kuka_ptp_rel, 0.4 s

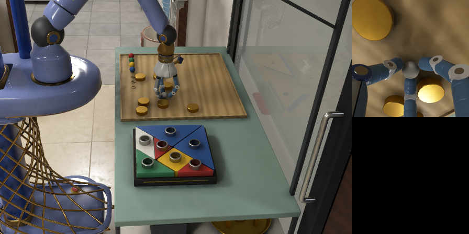R joints -28 42 -30 115 37 33 49, 477 27 869, 0 0 -100, 24 -97 0, 26, tips 0 -20 147, 19 11 147, -19 11 147. Torso joints 584. Base. Camera 311 -1436 1796, 12 81 -58, 99 -11 5

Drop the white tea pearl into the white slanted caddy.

GRIP(4.9)
SET_thumb({thumb_x 0.0, thumb_y 10.4, thumb_z -5.7})
SET_index({index_x -13.5, index_y -7.6, index_z -7.7})
SET_middle({middle_x 13.7, middle_y -7.6, middle_z -8.7})
